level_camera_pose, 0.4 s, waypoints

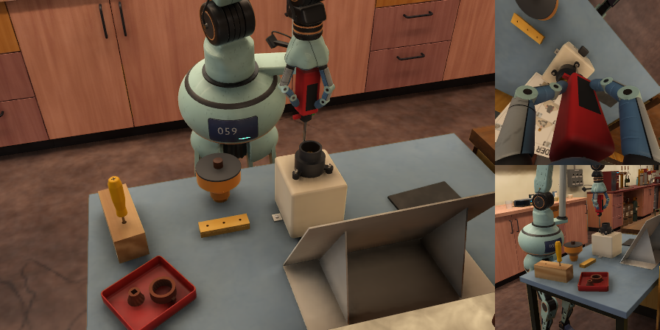R 111 584 994, 2 100 0, 92 -1 39, 40, tips 0 -24 145, 25 16 146, -26 15 146. Base. Camera 886, -2 61 79, 100 3 0
R528646499502600500592499539040t500500500i500500500m500500500 B500500500

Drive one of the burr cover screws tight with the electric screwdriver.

R528647499501600500592499539026t500525487i466480479m534479479
